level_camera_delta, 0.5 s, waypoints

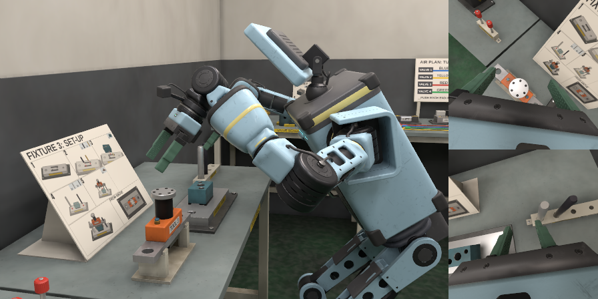R -58 324 1547, -59 80 14, 22 0 98, 48. L -155 236 965, -59 78 -19, -32 -1 95, 110. Base. Camera 490, 0 22 98, 100 1 0

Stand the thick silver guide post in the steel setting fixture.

R491505558500500498500 L500500500 B500500500
